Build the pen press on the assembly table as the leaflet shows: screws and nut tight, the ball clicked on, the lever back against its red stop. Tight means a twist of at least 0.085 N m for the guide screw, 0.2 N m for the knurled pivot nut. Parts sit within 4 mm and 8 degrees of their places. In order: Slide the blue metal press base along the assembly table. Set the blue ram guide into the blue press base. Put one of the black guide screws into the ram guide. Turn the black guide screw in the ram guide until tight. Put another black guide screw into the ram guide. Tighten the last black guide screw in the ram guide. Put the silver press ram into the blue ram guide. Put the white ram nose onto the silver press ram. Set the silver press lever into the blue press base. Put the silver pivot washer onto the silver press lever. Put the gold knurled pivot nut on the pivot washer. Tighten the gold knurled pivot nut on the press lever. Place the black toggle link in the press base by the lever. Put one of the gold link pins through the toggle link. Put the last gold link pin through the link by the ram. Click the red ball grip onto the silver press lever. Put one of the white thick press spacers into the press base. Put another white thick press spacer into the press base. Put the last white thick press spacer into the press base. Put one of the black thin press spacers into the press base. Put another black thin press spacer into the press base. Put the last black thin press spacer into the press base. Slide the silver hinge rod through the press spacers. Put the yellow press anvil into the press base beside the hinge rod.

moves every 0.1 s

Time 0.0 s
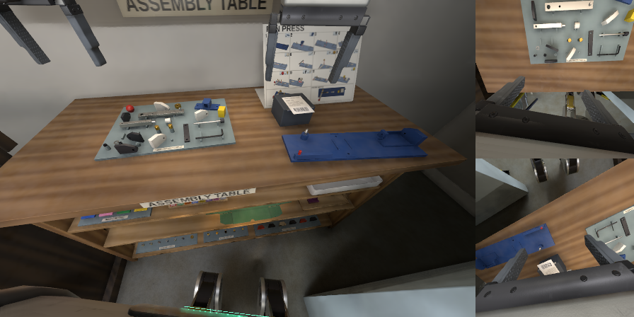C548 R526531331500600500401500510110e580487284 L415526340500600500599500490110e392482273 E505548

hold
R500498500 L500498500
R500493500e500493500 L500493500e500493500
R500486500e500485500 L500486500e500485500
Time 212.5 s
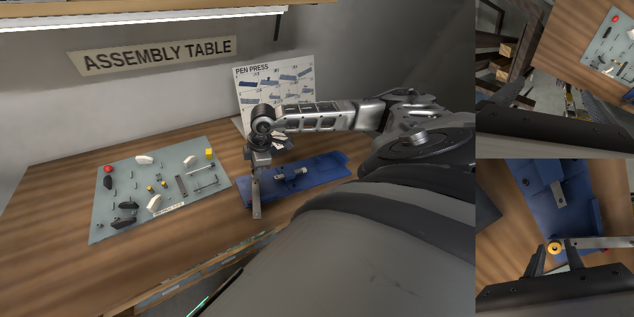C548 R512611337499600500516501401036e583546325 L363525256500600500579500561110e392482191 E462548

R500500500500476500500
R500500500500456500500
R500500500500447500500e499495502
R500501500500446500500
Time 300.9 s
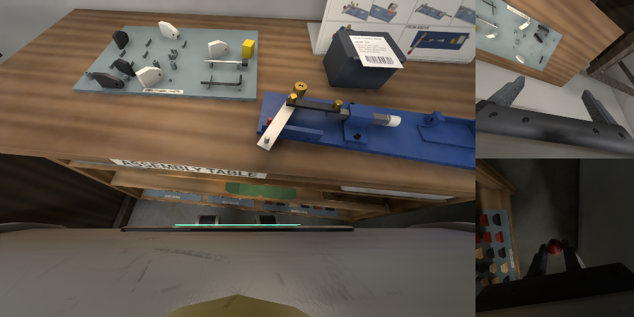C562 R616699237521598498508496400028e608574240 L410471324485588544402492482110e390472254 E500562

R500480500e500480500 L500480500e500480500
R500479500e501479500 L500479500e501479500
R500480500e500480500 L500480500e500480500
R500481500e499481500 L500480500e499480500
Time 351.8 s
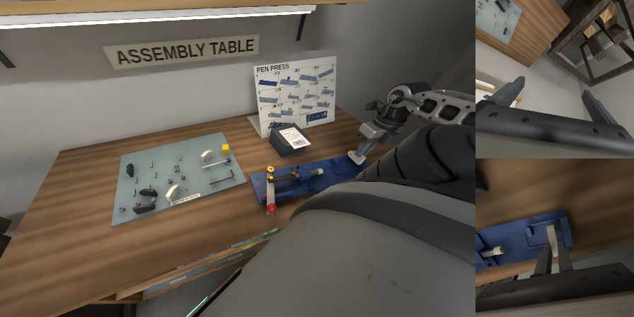C548 R606602349502600500597498522013e611535278 L374477248460588525435492425110e402476179 E461548

R500509501502500495500
R500514500
R500514500
R500512500e499506503
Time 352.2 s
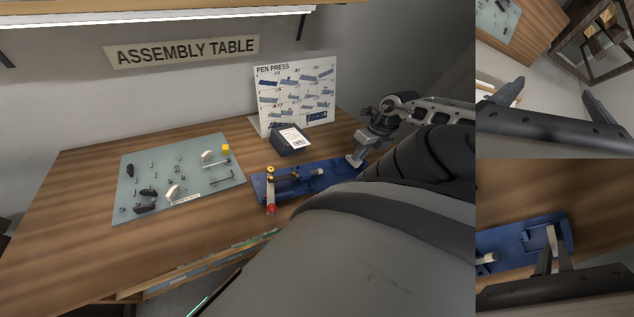C548 R606608349506600502597494522013e611534279 L374477248460588525435492425110e402476179 E461548

R500509500
R500507500
R500506500
R500505500
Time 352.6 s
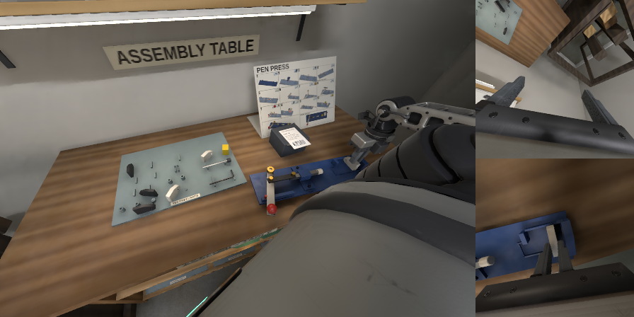C548 R606611349506600502597494522013e611536279 L374477248460588525435492425110e402476179 E461548

hold
hold
hold
R500501500500500500510
R500501500500500500504
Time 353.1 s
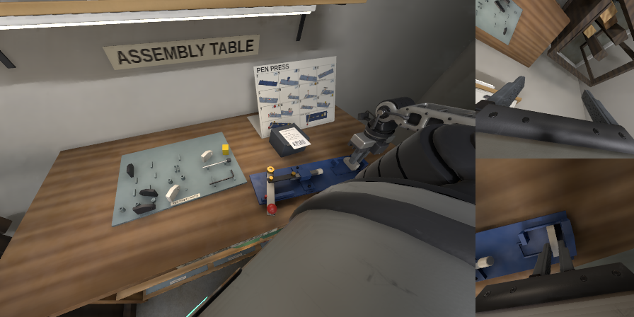C548 R606612349506600502597494522023e611536279 L374477248460588525435492425110e402476179 E461548

hold
hold
R499493500
R498480499
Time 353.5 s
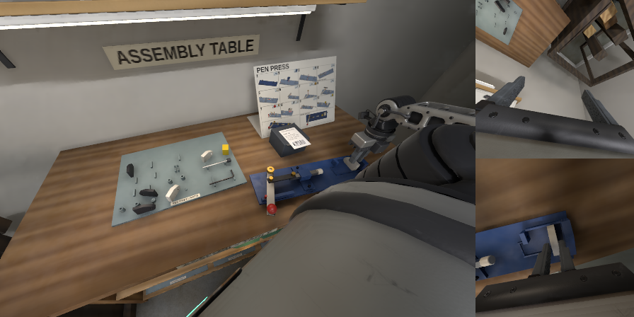C548 R606609349506600502597494522017e611536279 L374477248460588525435492425110e402476179 E461548

R487478494500503500521
R469486487500506500500e501500493
R455494482500508501500e501501493
R450498480500509501500e500500498
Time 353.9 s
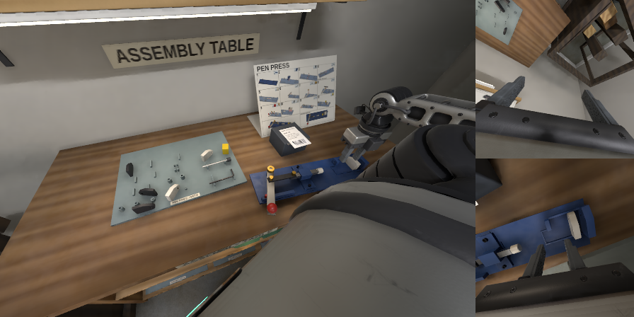C548 R591603343506600502599494513038e612534276 L374476248460588525435492425110e402475180 E461548

R450500480499510501500e500501502
R450501480499510501500e499502508
R449501480500510501500e498503512
R449500481500509501500e497502518
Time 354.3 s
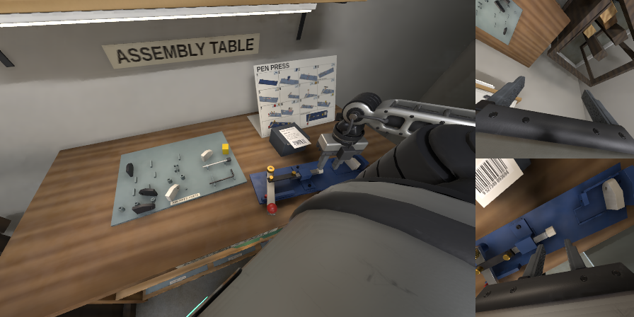C548 R568603334505600501600495498038e611535278 L374476248460588525435492425110e402475180 E461548

R448500484500509502500e494502527
R447500489500510501500
R447500498500509501500
R447500506500508501500
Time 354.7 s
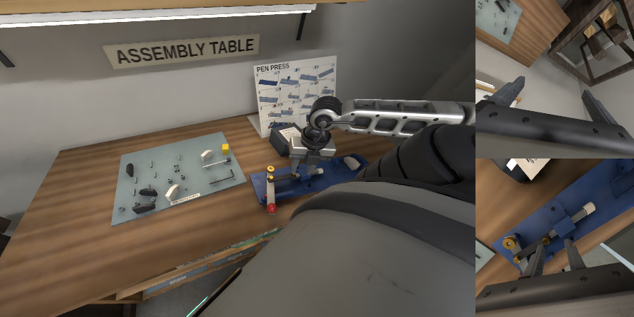C548 R545603332504600501599496485038e607534296 L374476248460588525435492425110e402475180 E461548

R447500513499508502500
R448500517499508502500
R449499519500508501500
R449499519501508501500
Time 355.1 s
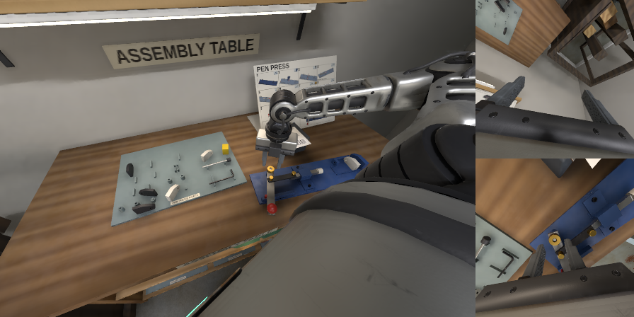C548 R522603339503600500596497473038e591529321 L374476248460588525435492425110e402475180 E461548

R449500519501507501500e452487538
R449500519500507501500
R449499519500507501500
R450500518500507501500
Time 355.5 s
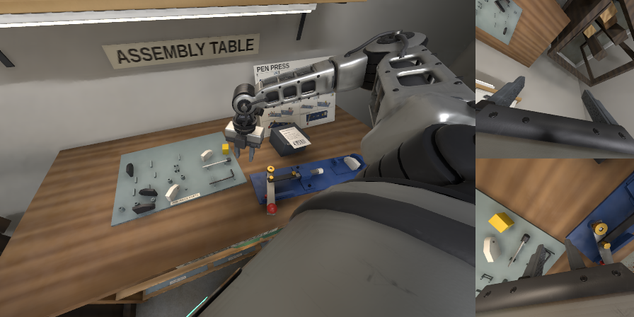C548 R500603348502600500593498462038e569525336 L374476248460588525435492425110e402475180 E461548

R449500519501507501500
R449500519501507501500
R450500519500507501500
R451500519500507501500e451502505
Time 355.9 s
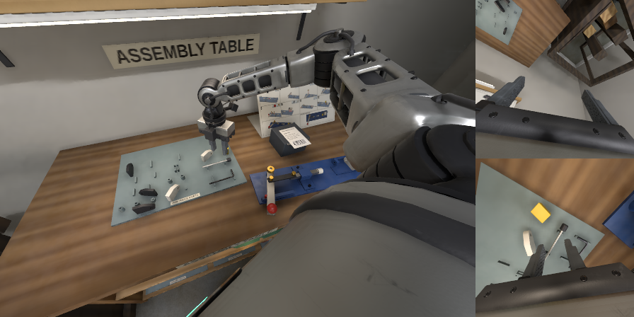C548 R477603356501600499588498452038e546525343 L374476248460588525435492425110e402475180 E461548

R457501516501506501500e457500501
R467503513501504501500
R480503508500503501500
R493502503
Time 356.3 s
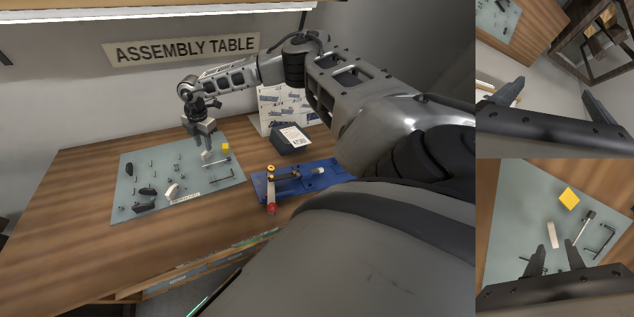C548 R465603361501600499585499447038e531525343 L374475248460588525435492425110e402475180 E461548

R499500501
hold
hold
R501508501501500500500
R501515501
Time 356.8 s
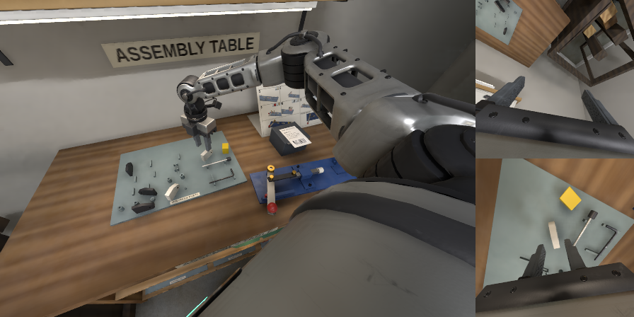C548 R465604361500600500585500447038e530526343 L374475248460588525435492425110e402475180 E461548

R500516500
R500512499
R500508499
R500504500
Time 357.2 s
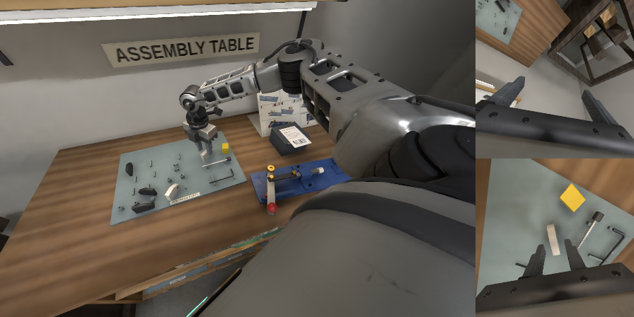C548 R465610361500600500585500447038e529529343 L374475248460588525435492425110e402475180 E461548

R500502501
hold
R500500500
R500499500500500501462
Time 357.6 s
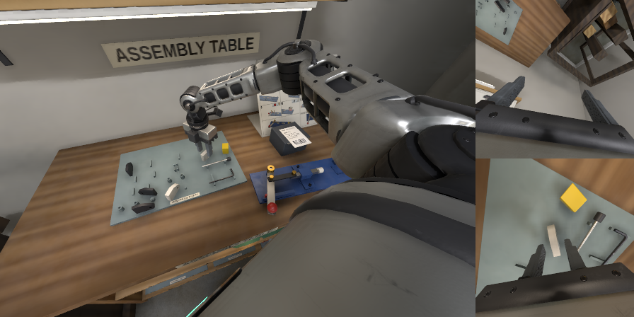C548 R465611361500600500585500447038e529529343 L374475248460588525435492425110e402475180 E461548

hold
R500500500
hold
R500498500
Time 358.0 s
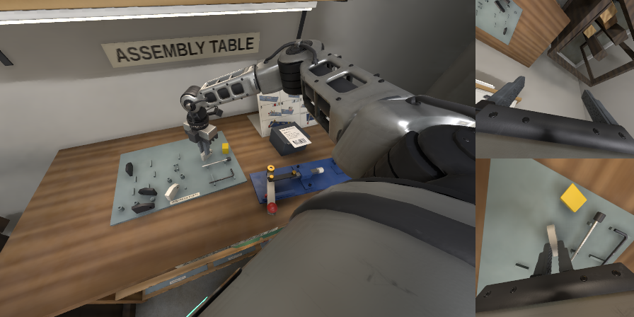C548 R465610361499600500585501447013e530529343 L374475248460588525435492425110e402475180 E461548

R500489500
R501478500
R504469499500499500500
R511465497500498499500
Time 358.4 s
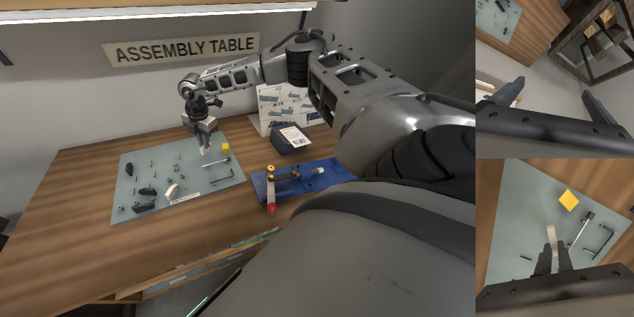C548 R466600361499600501585501448013e532525343 L374475248460588525435492425110e402475180 E461548

R527475493500496499500
R542488489500494500500
R549497487500493500500
R550500486499492500500
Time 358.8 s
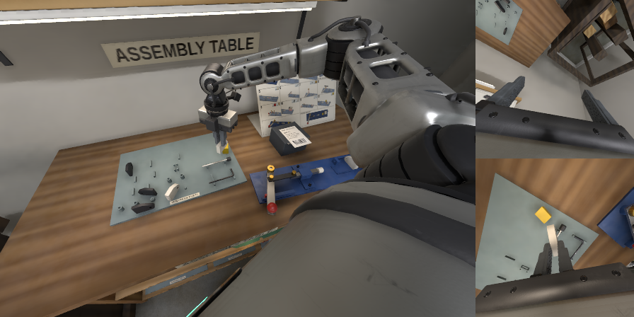C548 R484595356499600501590501456013e550521342 L374475248460588525435492425110e402475180 E461548

R550500486499492500500
R550500486500492499500e548502484
R550501486500492499500e547504480
R550501486500492500500e550508474
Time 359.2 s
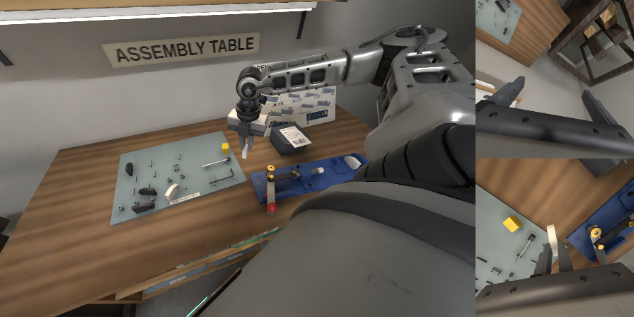C548 R506595349499600501594501467013e572523334 L374475248460588525435492425110e402475180 E461548

R551500486499493500500
R550500486499493499500
R550500487500492499500
R550500488500492499500
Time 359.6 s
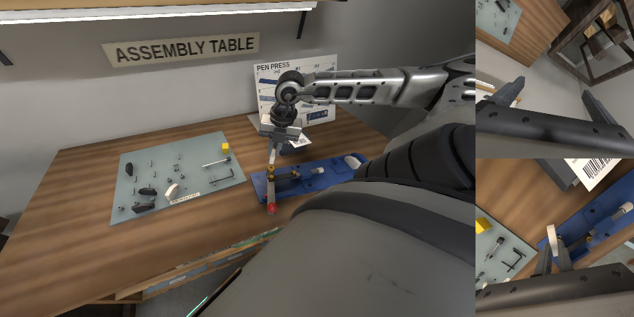C548 R529594343499600501598501479013e593529318 L374475248460588525435492425110e402475180 E461548

R551500489500492500500
R551500492500492500500
R551500496500492499500e522517452
R552501500499491499500e516515456
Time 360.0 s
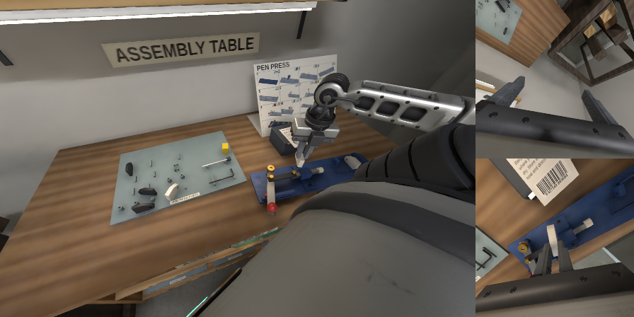C548 R551594340499600501600501491013e606537296 L374475248460588525435492425110e402475180 E461548

R552501504499491500500
R551500507500491500500
R551500509500490499500e505502476
R551500510500490499500e504503479
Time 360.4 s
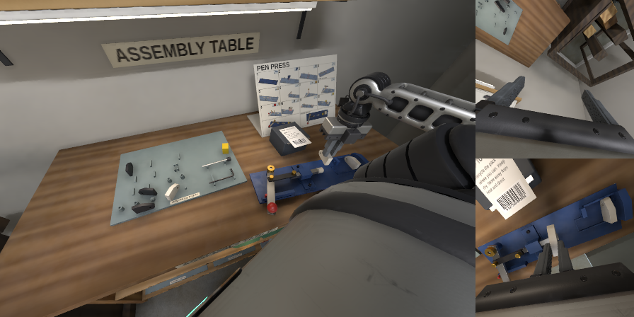C548 R574595343499600500600501506013e610540281 L374475248460588525435492425110e402475180 E461548

R551500510501491500500e502502484
R551500509501491500500e502499487
R549500509500491499500e501499494
R543503508500491499500e500500499
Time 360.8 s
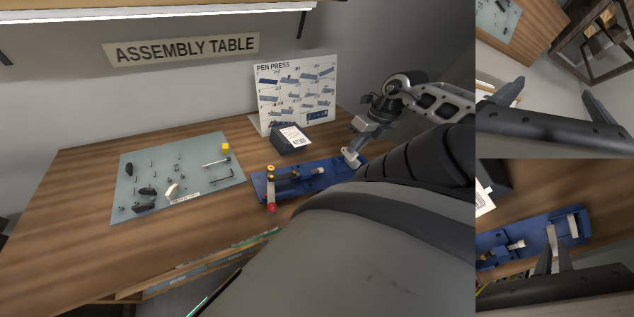C548 R596595347499600500598501519013e611540276 L374475248460588525435492425110e402475180 E461548

R528511505
R512517502500498499500
R503512501
hold
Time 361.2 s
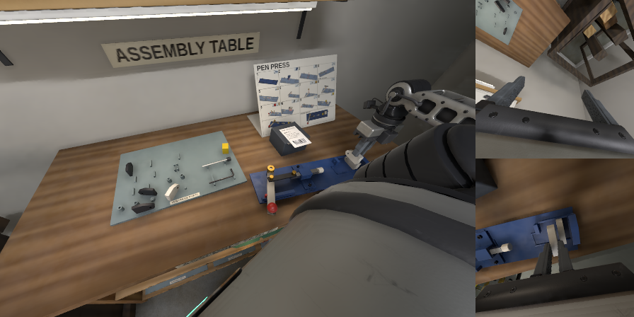C548 R602600348500600500597500522013e611540276 L374475248460588525435492425110e402475180 E461548

hold
hold
R500501500501500500500
R499504501501500499500
R499510501
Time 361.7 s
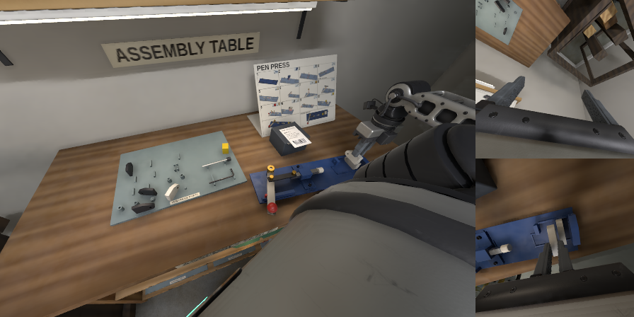C548 R602601348500600501598500522013e611540276 L374475248460588525435492425110e402475180 E461548

R500515501
R500515500
R500512500e499505500
R501508500
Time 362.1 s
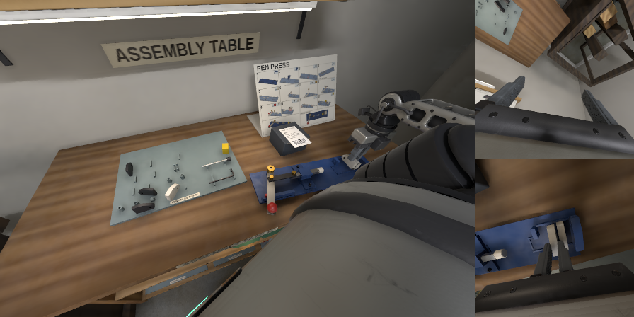C548 R602607348501600501597499522013e611542277 L374475248460588525435492425110e402475180 E461548

R503506500
R506503501
R508501502
R508500502
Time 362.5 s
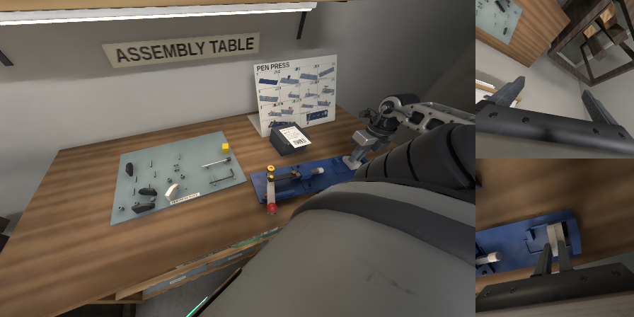C548 R604609348500600501597499522013e610542277 L374476248460588525435492425110e402475180 E461548

R508499502
hold
R501500500
hold
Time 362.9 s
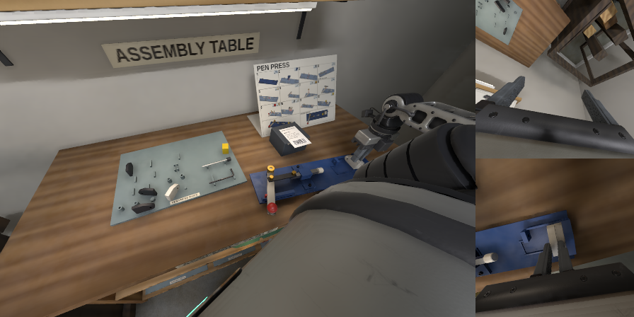C548 R606609349500600501597499522013e611542277 L374476248460588525435492425110e402475180 E461548

hold
R500500500500500500510
R500500500500500500504
hold
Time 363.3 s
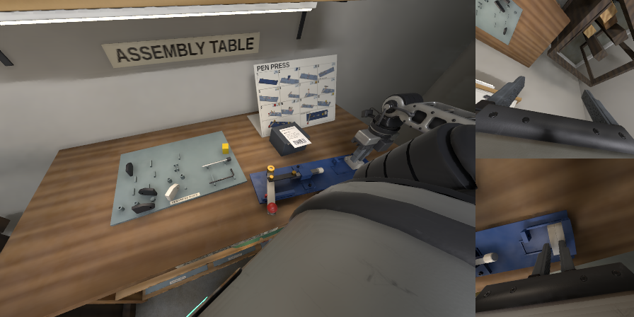C548 R606609349500600501597499522017e611542277 L374476248460588525435492425110e402475180 E461548

hold
hold
hold
R497488500
R491477499500501500521e501498497
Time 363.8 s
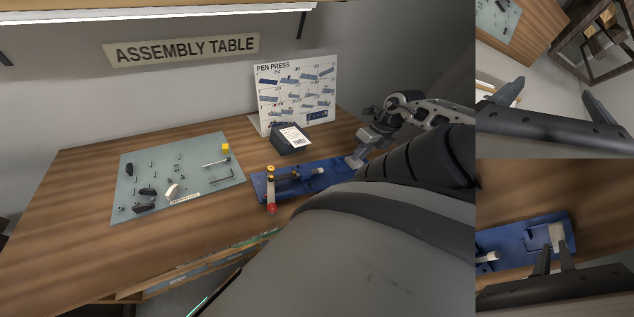C548 R605605349500600501598499522017e611541277 L374475248460588525435492425110e402475180 E461548

R473483495500502500500e500501498
R455495491500504500500e500501499
R447500490500505500500e500500502
R446500490500504500500e499501508
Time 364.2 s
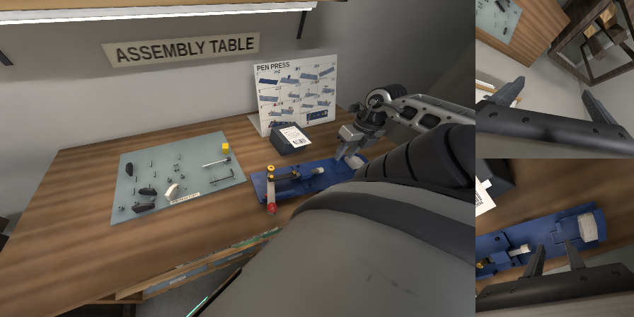C548 R589602346501600501599499517038e611541277 L374475248460588525435492425110e402475180 E461548

R446500490499504501500e498500514
R446500489499505501500e497499519
R446500489500505500500e496498523
R446500490500505500500e493497530
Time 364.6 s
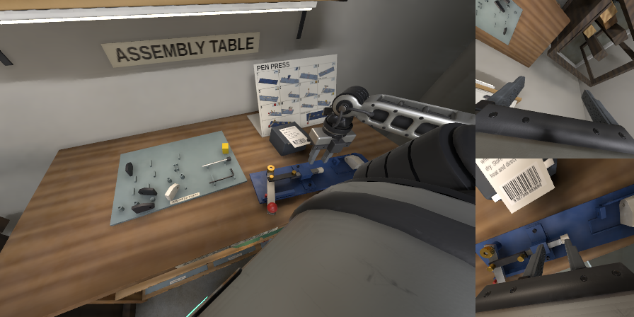C548 R562602341501600501600499509038e609541285 L374475248460588525435492425110e402475180 E461548

R446500490500505501500e490492536
R446500490500504501500e486489541
R446500490500504501500e480483547
R446500490500505501500
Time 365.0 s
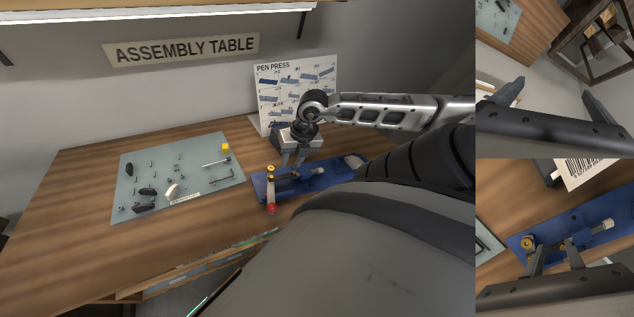C548 R537602336501600501600499503038e603535304 L375475248460588525435492425110e402475180 E461548

R445500489499505501500
R445500489500505501500
R446500489500505500500
R446500490500505500500
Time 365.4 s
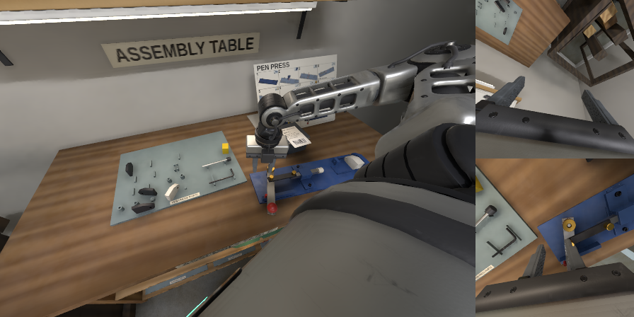C548 R513602332501600501600499496038e585527326 L374475248460588525435492425110e402475180 E461548

R446500491500505501500
R446499490500505501500e441488528
R446499490500505501500
R445499490500504501500
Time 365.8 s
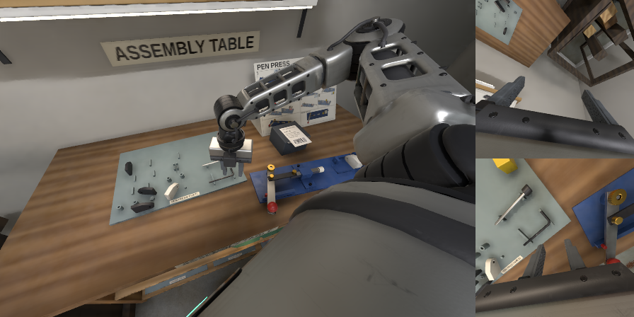C548 R489601328501600501599500488038e559521340 L374474248460588525435492425110e403474181 E461548

R445500489500504501500
R446500489500505500500
R446500490500505500500
R446500490500504501500e448500496
